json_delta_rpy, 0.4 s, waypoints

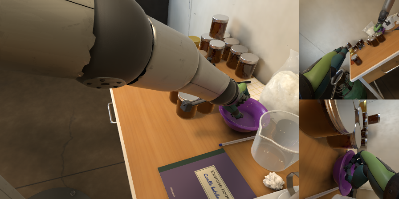R 773 -187 725, 47 -40 -79, 63 78 -2, 0, tips 17 37 107, 20 52 108, 6 45 63, -10 43 56, -22 41 51. L 362 303 853, 49 -13 -86, -83 22 -50, 30, tips 56 -104 74, 26 -143 97, 4 -153 102, -18 -144 97, -39 -120 88. Camera 314 -427 1181, 36 64 -68, 87 -49 1

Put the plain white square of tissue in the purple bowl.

{"right": {"position": {"x": 1.2, "y": -1.8, "z": 2.4}, "rotation": {"roll": -0.7, "pitch": 0.6, "yaw": 0.0}, "grip": 0.07, "thumb": {"thumb_x": -0.1, "thumb_y": -5.8, "thumb_z": -0.5}, "index": {"index_x": -1.8, "index_y": 10.8, "index_z": -0.5}, "middle": {"middle_x": 0.0, "middle_y": -1.4, "middle_z": 10.4}, "ring": {"ring_x": -0.6, "ring_y": -2.4, "ring_z": 9.0}, "little": {"little_x": 0.3, "little_y": -1.5, "little_z": 6.6}}, "left": {"position": {"x": 0.0, "y": -0.1, "z": 0.1}, "grip": 0.30, "thumb": {"thumb_x": -0.3, "thumb_y": 0.3, "thumb_z": 0.5}, "index": {"index_x": 0.0, "index_y": 0.6, "index_z": 0.3}, "middle": {"middle_x": 0.6, "middle_y": 0.1, "middle_z": 0.5}, "little": {"little_x": -1.0, "little_y": -2.5, "little_z": -3.5}}}
